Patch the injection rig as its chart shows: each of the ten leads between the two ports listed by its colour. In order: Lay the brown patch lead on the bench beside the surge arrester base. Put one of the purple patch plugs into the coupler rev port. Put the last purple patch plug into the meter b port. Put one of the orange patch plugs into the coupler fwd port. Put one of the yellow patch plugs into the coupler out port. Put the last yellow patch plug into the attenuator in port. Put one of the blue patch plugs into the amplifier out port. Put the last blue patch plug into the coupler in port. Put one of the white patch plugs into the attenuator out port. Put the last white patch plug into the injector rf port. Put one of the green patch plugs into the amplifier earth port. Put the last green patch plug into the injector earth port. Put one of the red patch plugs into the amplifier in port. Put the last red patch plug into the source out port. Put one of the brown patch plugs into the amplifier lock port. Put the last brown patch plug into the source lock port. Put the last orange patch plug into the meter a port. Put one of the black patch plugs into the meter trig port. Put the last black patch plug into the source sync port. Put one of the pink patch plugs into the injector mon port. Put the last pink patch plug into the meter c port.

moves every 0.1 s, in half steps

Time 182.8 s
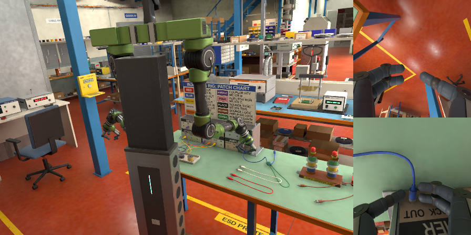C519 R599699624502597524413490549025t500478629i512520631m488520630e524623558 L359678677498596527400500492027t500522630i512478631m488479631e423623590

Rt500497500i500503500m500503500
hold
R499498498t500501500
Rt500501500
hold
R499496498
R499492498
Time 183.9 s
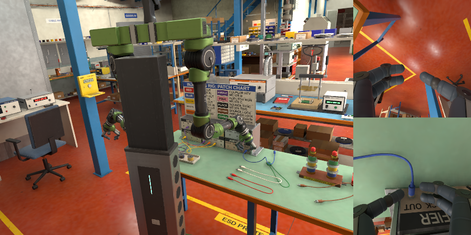C519 R597694622503597524413490549027t500477629i512521630m488522630e522623556 L360678677498596527400500492027t500522630i512478631m488479631e423623590

R516444434501492497500
R558452421502488495500
R601464422504484492500
R632476442503482490500
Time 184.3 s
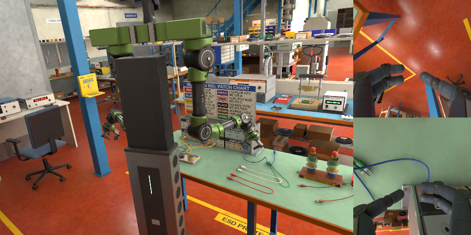C519 R607686611503597526410492543027t500477629i512521630m488522630e518623554 L359678677498596527400500492027t500522630i512478631m488479631e423623590

R651488469500480489500
R655496504500480489500
R651502540500482489500
R638508566500486489500
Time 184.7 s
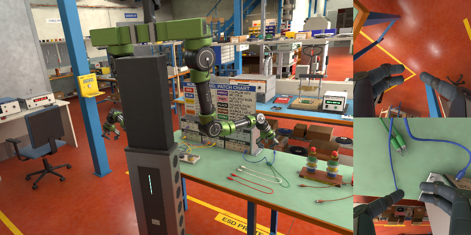C519 R632686612505596527406496532027t500477629i512521630m488522630e533622562 L360678677498596527400500492027t500522630i512478631m488479631e423623590

R622518581499488492500
R594532576500490494500
R565546559
R537552535500496496500
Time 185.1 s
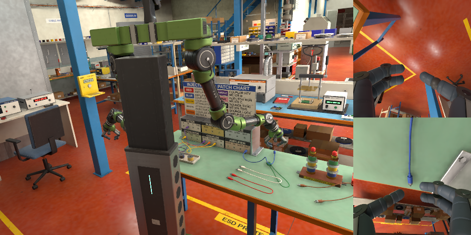C519 R647692623507596527404499528027t500477629i512521630m488522630e551617573 L360678677498596527400500492027t500522630i512478631m488479631e423623590

R514546516
R501532504
hold
R497506499500500500500
